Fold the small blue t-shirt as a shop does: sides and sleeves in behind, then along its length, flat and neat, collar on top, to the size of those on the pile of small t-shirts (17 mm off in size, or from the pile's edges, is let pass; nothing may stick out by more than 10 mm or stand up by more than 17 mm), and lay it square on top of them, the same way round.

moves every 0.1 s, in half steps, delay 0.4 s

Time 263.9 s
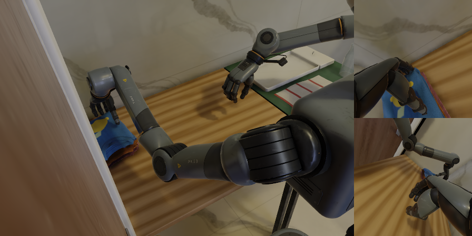C542 R540665452487599493413485452022t517527624i525566625m506566625r486567621e650607456 L416672447509599488561486422096t517510623i529396624m506396625r482396621e480649368

L500510500
hold
hold
hold
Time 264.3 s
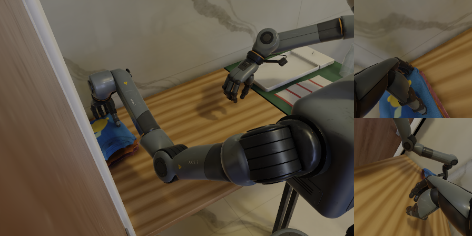C542 R540665452487599493413485452022t517527624i525566625m506566625r486567621e650607456 L416675447509599489561486422096t517510623i529396624m506396625r482396621e480650368

L500494498i500501500
L500484498m500499500
L500478500
L500476500
L500478500
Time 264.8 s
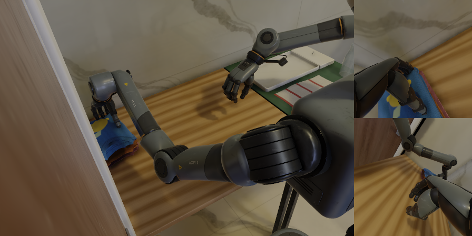C542 R540665452487599493413485452022t517527624i525566625m506566625r486567621e650607456 L416676447509599489561486422096t517510623i529396624m506396625r482396621e480651368

L500478500
L498478498
L496478496
L491476489
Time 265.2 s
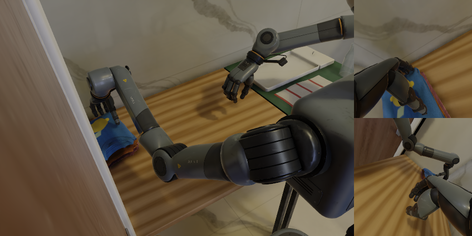C542 R540665452487599493413485452022t517527624i525566625m506566625r486567621e650607456 L416671447509599489561486422096t517510623i529397624m506396625r482396621e480649368

L483476483
L477482481
L475490478
L471496476
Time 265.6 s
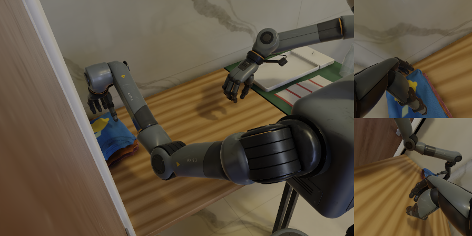C542 R540665452487599493413485452022t517527624i525566625m506566625r486567621e650607456 L416667446509599489561486422096t517510623i529397624m506396625r482396621e479648369

L466498472
L462498470
L462498472
L464500474
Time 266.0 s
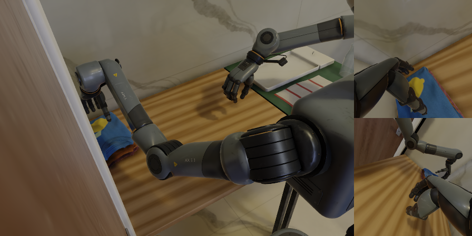C542 R540665452487599493413485452022t517527624i525566625m506566625r486567621e650607456 L411663442509599489561486422096t517510623i529397624m506396625r482396621e476645368

L469500476
L477500483
L483504487
L489510491
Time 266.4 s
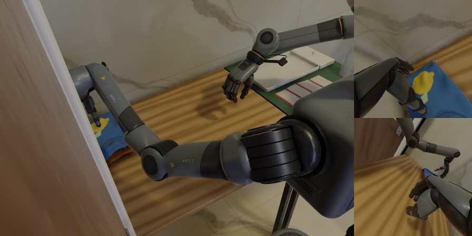C542 R540665452487599493413485452022t517527624i525566625m506566625r486567621e650607456 L402663435509599489561485422096t517510623i529397624m506396625r482396621e474643365

L492512494
L496508496
L498502498
hold
